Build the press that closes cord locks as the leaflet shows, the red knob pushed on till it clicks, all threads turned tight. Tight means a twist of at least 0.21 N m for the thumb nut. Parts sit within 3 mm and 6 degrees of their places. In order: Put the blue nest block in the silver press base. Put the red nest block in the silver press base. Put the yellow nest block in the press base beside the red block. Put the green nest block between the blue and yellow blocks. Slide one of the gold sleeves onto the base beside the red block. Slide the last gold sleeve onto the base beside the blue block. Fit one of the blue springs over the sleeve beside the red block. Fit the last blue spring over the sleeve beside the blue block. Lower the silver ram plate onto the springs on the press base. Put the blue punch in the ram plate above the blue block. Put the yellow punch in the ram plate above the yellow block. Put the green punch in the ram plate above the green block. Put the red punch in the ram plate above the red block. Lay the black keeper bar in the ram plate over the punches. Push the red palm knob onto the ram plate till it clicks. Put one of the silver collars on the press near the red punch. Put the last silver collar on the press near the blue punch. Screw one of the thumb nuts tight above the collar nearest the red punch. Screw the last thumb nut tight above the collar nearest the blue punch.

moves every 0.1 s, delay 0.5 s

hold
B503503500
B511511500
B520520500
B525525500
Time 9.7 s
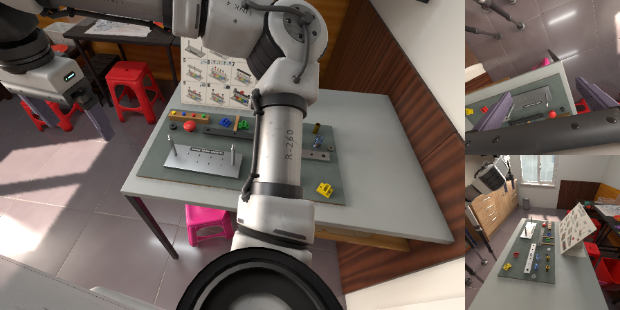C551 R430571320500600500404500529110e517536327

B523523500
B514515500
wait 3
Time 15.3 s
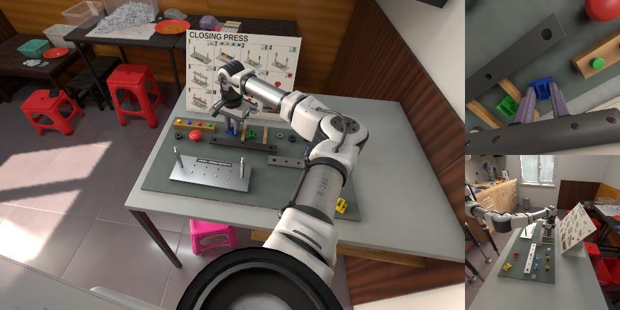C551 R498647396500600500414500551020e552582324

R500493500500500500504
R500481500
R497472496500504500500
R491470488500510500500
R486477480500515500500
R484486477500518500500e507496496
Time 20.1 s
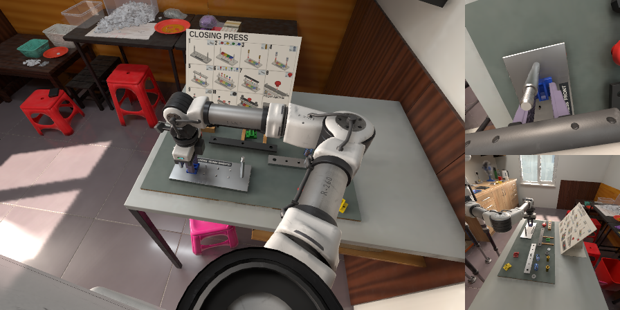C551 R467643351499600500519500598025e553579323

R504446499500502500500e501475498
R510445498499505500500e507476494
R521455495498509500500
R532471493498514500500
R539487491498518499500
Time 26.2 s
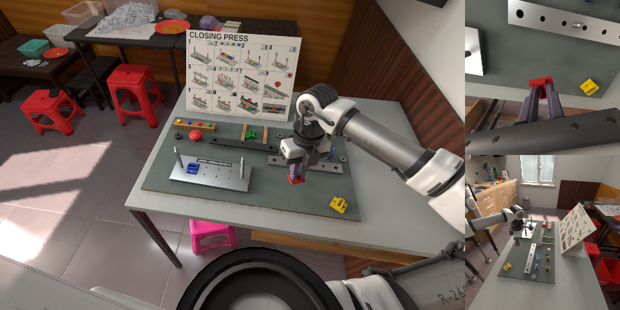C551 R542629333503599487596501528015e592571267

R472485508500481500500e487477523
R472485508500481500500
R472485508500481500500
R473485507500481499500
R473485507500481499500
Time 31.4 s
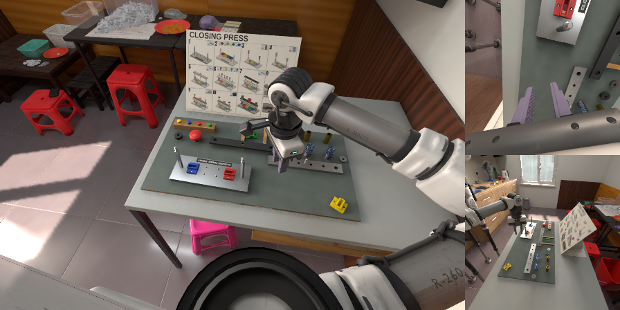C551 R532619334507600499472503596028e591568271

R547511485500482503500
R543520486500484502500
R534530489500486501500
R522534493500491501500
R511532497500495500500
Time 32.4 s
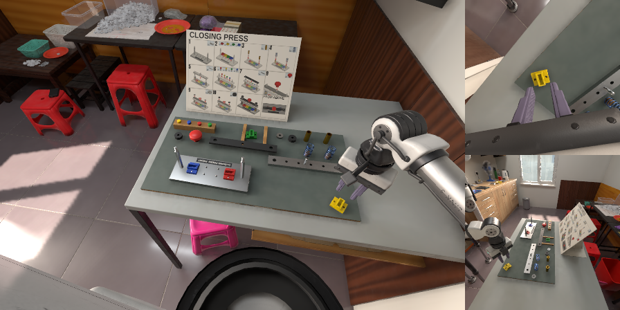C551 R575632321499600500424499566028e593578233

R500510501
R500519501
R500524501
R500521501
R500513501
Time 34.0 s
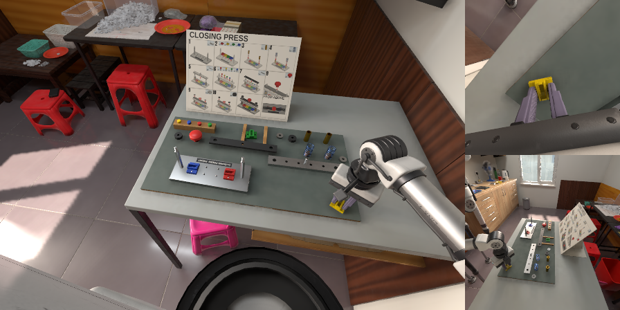C551 R576647322499600500423500564016e593585233

R500489500e500500499
R500477500e501490498
R498462500500501500500e501481502
R493454502500503500500
R479456507500507500500
R465466511500512500500
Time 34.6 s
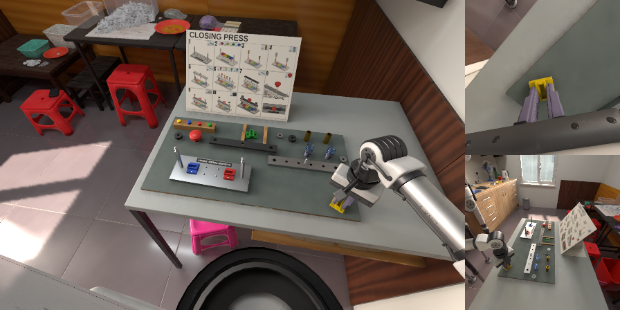C551 R576647322499600500423500564015e593585233

R454476514500515500500
R449484515500517501500
R447489515500518501500
R447491516500518500500
R446491516500518500500
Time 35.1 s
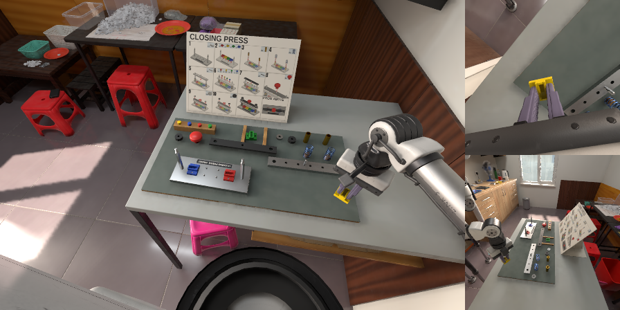C551 R573631323500600500427500568015e593578234

R446491516500518501500
R447491515500518501500
R447491516500518501500
R447491516500519500500
R447491516500519500500
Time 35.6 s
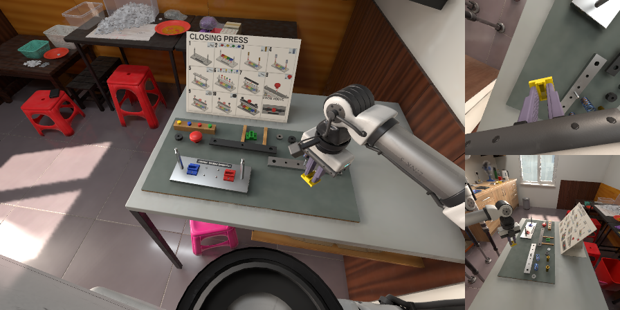C551 R548622330500600500449500586015e594571252

R447491515500518500500
R447492515501518501500
R448497515501518501500
R451505514500517500500
R460520512500514500500
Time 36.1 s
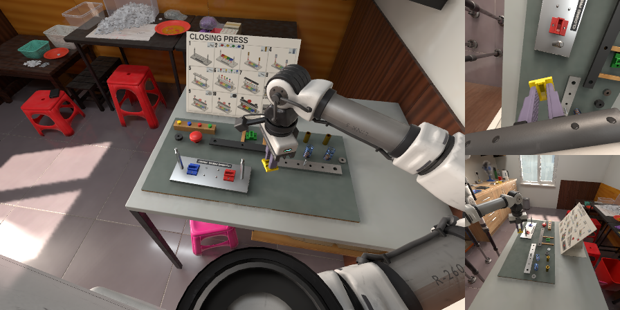C551 R521618337500600499478500598015e589564277

R470533509500510500500
R483542505500506501500
R493544502
R499538500
R500528500501500500500
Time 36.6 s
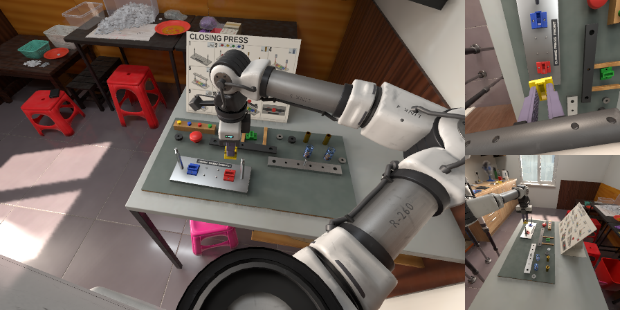C551 R495616345500600500509500600015e575558301

R500515500
hold
hold
hold
R500506500
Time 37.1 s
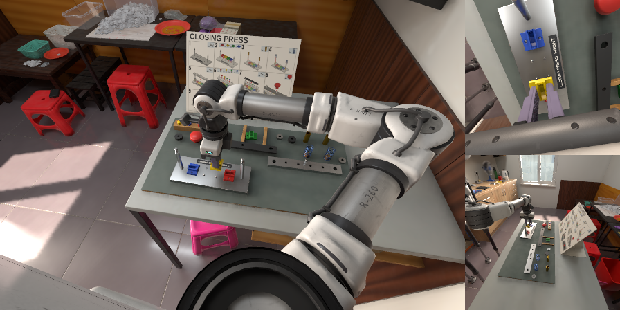C551 R487634347499600499519501598015e569566309

R499512500
R499514500
R499511501
R500509500
R500508500
R500505500
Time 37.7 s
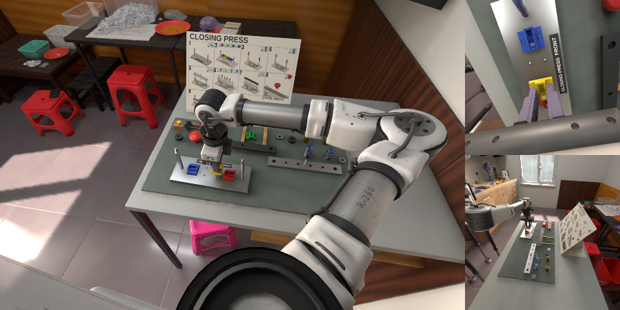C551 R487639347499600500519500598015e569568310

hold
hold
R500500500500500500510
hold
hold
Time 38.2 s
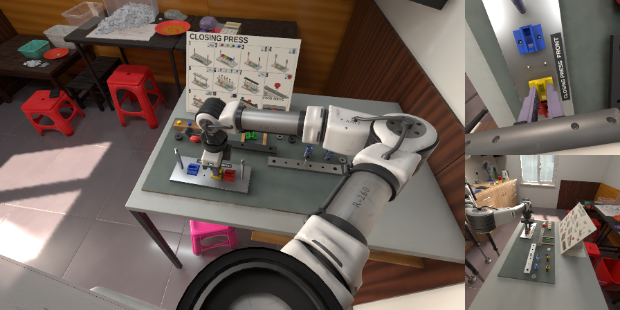C551 R487645347499600500519500598015e568571310

hold
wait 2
R500494500500500500503
R500483500
R503478504500503500500
R507480510500510500500
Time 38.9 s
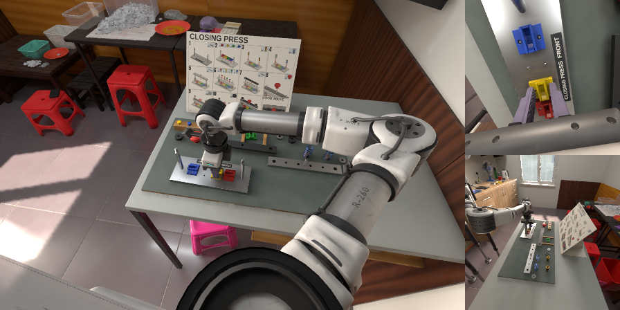C551 R487645347499600500519500598025e568571311

R511488517500515500500
R513495519500517500500
R514500520500518500500
R513502519500518500500
R513502519500518500500
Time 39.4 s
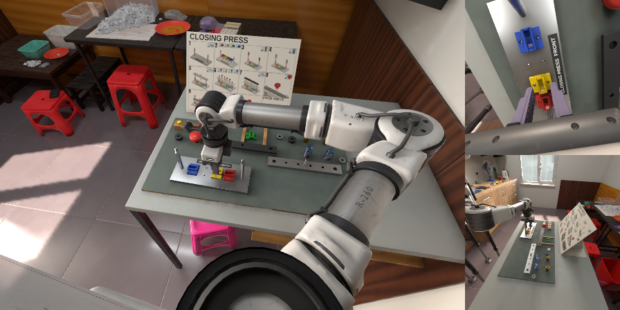C551 R487639348499600500522500598028e569568310

R513502519500518500500
R514501520500519500500
R513501520500518500500
R513501520500518500500
R513502519500518500500
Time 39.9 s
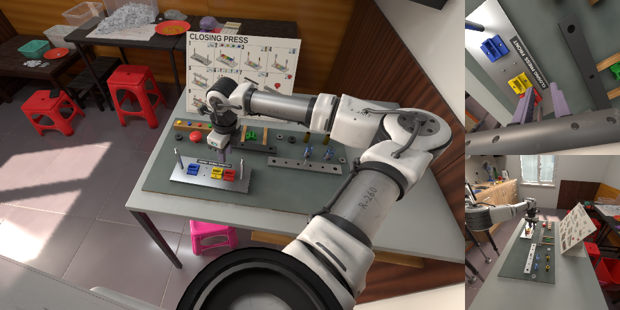C551 R494637358499600500550500587028e569566309

R513502519500518500500
R513501519500518500500
R513501520500518499500
R513501520500518499500
R513501519500518500500
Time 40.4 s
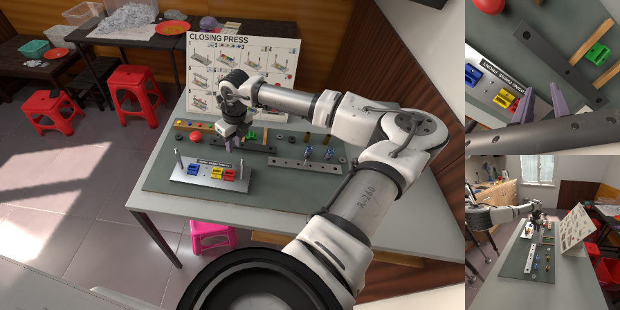C551 R500638368499600500575501566028e569567309

R513501519501518500500
R513502519501518500500
R513502519500518500500
R513502519500518500500
R512501519500517500500
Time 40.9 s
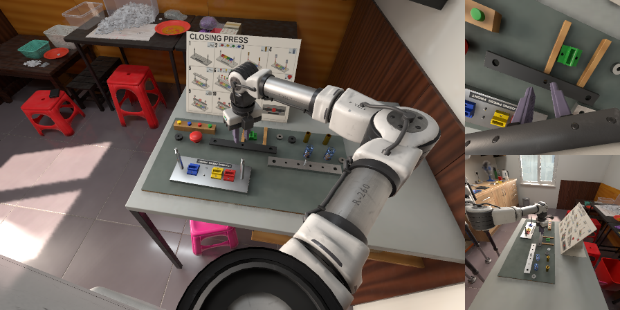C551 R507638378499600499592501539028e567568311

R510501516500515500500
R508501512500511500500
R506501508500507499500
hold
hold
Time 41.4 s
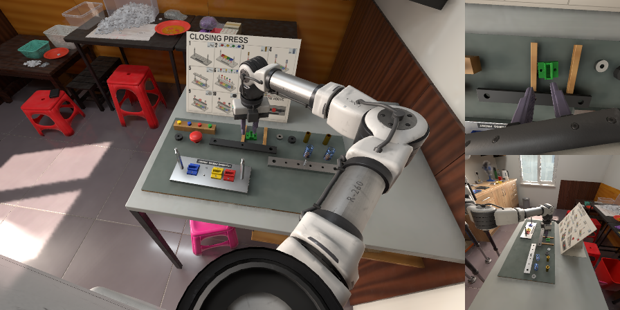C551 R513639387499600500600501509028e565569313

R500500500501500500500
hold
hold
R499508498500500500493
R499517497
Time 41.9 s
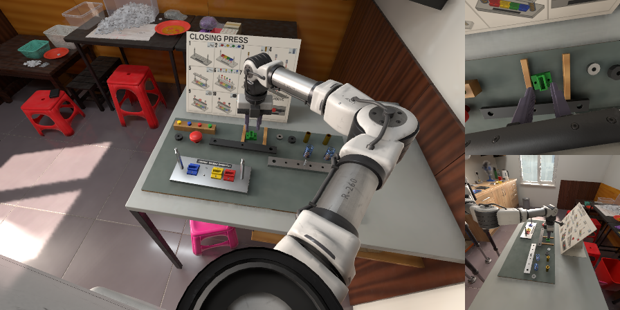C551 R516639392500600499600500494028e563569315

R499522497
R499519498
R499511499
hold
hold
